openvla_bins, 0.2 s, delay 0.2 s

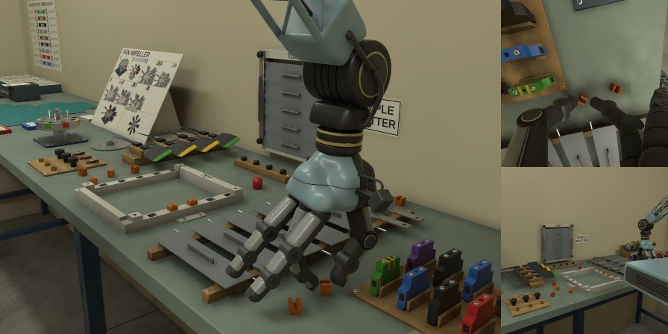R 103 148 694, -6 96 27, -91 6 -41, 21, tips 0 -24 175, 30 120 161, 0 20 177, -30 122 159. Camera 1225, 0 -96 -29

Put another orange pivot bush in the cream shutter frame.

128 128 128 128 128 128 20 128 129 128 128 128 128 128 126 128 128 128 128
